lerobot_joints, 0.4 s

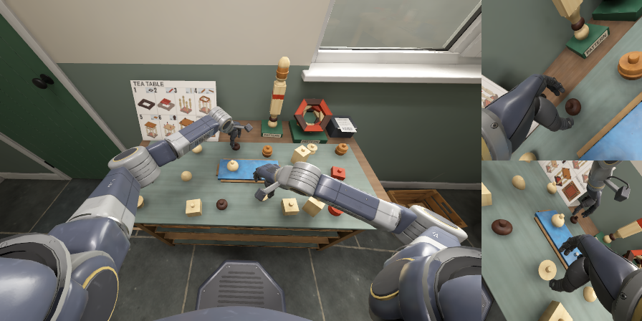R joints 52 57 -98 120 34 -71 40, 415 -77 95, 1 0 -100, 87 48 0, 66, tips 15 6 124, 24 87 125, 6 88 125, -10 40 66, -21 39 60. L joints 12 69 -77 51 49 -52 28, 686 46 72, 0 0 -100, -96 26 0, 60, tips 15 -9 124, 23 -84 126, 6 -84 125, -10 -40 66, -22 -39 60. Torso joints 561. Base. Camera 110 1 636, 62 2 -78, 3 -100 0
{"right_j1.pos": 51.7, "right_j2.pos": 57.3, "right_j3.pos": -97.8, "right_j4.pos": 119.7, "right_j5.pos": 33.9, "right_j6.pos": -70.7, "right_j7.pos": 40.5, "right_grip.pos": 69, "right_thumb_x.pos": 15.0, "right_thumb_y.pos": 6.4, "right_thumb_z.pos": 124.3, "right_index_x.pos": 23.6, "right_index_y.pos": 87.3, "right_index_z.pos": 125.4, "right_middle_x.pos": 6.1, "right_middle_y.pos": 87.6, "right_middle_z.pos": 125.4, "right_ring_x.pos": -10.0, "right_ring_y.pos": 39.8, "right_ring_z.pos": 66.2, "right_little_x.pos": -21.5, "right_little_y.pos": 38.9, "right_little_z.pos": 59.7, "left_j1.pos": 11.9, "left_j2.pos": 69.3, "left_j3.pos": -77.1, "left_j4.pos": 50.6, "left_j5.pos": 49.3, "left_j6.pos": -52.4, "left_j7.pos": 28.1, "left_grip.pos": 63, "left_thumb_x.pos": 14.9, "left_thumb_y.pos": -9.2, "left_thumb_z.pos": 124.3, "left_index_x.pos": 23.3, "left_index_y.pos": -84.2, "left_index_z.pos": 125.7, "left_middle_x.pos": 6.1, "left_middle_y.pos": -84.4, "left_middle_z.pos": 125.4, "left_ring_x.pos": -10.0, "left_ring_y.pos": -40.3, "left_ring_z.pos": 65.7, "left_little_x.pos": -21.7, "left_little_y.pos": -38.9, "left_little_z.pos": 59.5, "t1.pos": 560.8, "forward.pos": 0.0, "left.pos": 0.0, "turn_left.pos": 0.0}

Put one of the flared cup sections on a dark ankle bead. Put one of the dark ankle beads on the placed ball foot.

{"right_j1.pos": 53.6, "right_j2.pos": 55.6, "right_j3.pos": -101.5, "right_j4.pos": 119.9, "right_j5.pos": 31.5, "right_j6.pos": -68.6, "right_j7.pos": 39.7, "right_grip.pos": 69, "right_thumb_x.pos": 15.1, "right_thumb_y.pos": 6.0, "right_thumb_z.pos": 124.3, "right_index_x.pos": 23.6, "right_index_y.pos": 87.1, "right_index_z.pos": 125.4, "right_middle_x.pos": 6.0, "right_middle_y.pos": 87.3, "right_middle_z.pos": 125.3, "right_ring_x.pos": -10.1, "right_ring_y.pos": 40.2, "right_ring_z.pos": 66.9, "right_little_x.pos": -21.1, "right_little_y.pos": 39.1, "right_little_z.pos": 59.4, "left_j1.pos": 11.8, "left_j2.pos": 69.2, "left_j3.pos": -77.2, "left_j4.pos": 50.6, "left_j5.pos": 49.0, "left_j6.pos": -52.0, "left_j7.pos": 28.3, "left_grip.pos": 62, "left_thumb_x.pos": 14.9, "left_thumb_y.pos": -8.9, "left_thumb_z.pos": 124.3, "left_index_x.pos": 23.7, "left_index_y.pos": -84.5, "left_index_z.pos": 125.7, "left_middle_x.pos": 6.0, "left_middle_y.pos": -85.0, "left_middle_z.pos": 125.4, "left_ring_x.pos": -10.1, "left_ring_y.pos": -40.3, "left_ring_z.pos": 65.5, "left_little_x.pos": -21.1, "left_little_y.pos": -39.1, "left_little_z.pos": 58.6, "t1.pos": 560.9, "forward.pos": 0.0, "left.pos": 0.0, "turn_left.pos": 0.0}
